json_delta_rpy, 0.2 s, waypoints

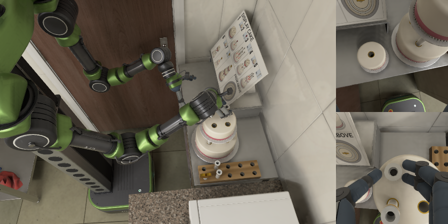R 680 -30 289, 56 9 -82, 13 -99 -2, 30, tips 0 -24 145, 12 24 146, -12 22 146. L 549 95 230, 62 -17 -77, -26 -97 0, 126, tips 0 93 133, 12 -92 135, -12 -92 134. Base. Camera 463 -544 1164, -3 51 -86, 99 -7 -8

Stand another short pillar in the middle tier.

{"right": {"position": {"x": -0.1, "y": 0.1, "z": 0.3}, "grip": 0.27, "thumb": {"thumb_x": 0.0, "thumb_y": -1.7, "thumb_z": -0.1}, "index": {"index_x": 0.0, "index_y": 2.1, "index_z": -0.3}, "middle": {"middle_x": 0.0, "middle_y": 2.4, "middle_z": -0.1}}, "left": {"position": {"x": -0.2, "y": -0.1, "z": 0.0}, "thumb": {"thumb_x": 0.0, "thumb_y": 0.0, "thumb_z": -0.1}, "index": {"index_x": 0.0, "index_y": -0.7, "index_z": -0.8}, "middle": {"middle_x": 0.0, "middle_y": 0.1, "middle_z": 0.0}}, "base": {"forward": 0.1, "left": 0.1, "turn_left": 0.0}}
